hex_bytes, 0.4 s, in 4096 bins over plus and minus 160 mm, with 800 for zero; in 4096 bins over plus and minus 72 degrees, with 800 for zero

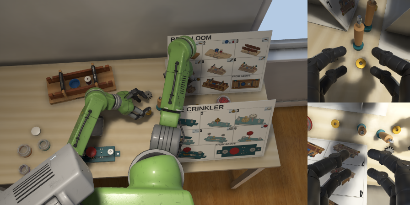R 97 1279 600, 2 100 0, -98 1 -22, 28, tips 18 -22 147, 18 22 147, -18 22 147, -18 -21 146. L -45 1373 540, 67 72 21, 31 -1 -95, 39, tips 18 28 146, 18 -28 146, -18 -28 146, -18 28 146. Base. Camera 1469, 0 93 37, 100 0 0

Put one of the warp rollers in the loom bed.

8067FC7FF800800800C7680080080080080080080080080080080080080180284A7FF8007F8B07800800800800800800800800800800800800800800800
